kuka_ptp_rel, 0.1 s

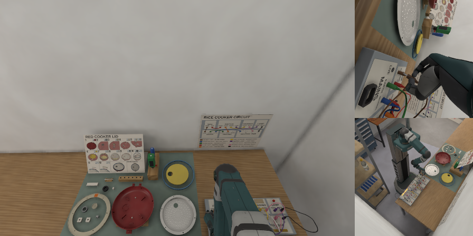R joints -4 106 113 -101 -67, 380 -3 87, 64 -51 -57, 62 78 0, 2, tips 20 34 107, 19 55 109, 7 46 62. Torso joints 965. Base. Camera 24 182 1124, 74 8 -66, 10 -99 0

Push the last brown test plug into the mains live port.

PTP_REL {A1 0.00, A2 0.81, A3 -1.19, A4 0.38, A5 0.00}
GRIP(0.0)
SET_index({index_x 0.1, index_y -1.0, index_z 0.0})
SET_torso({t1 5.6})
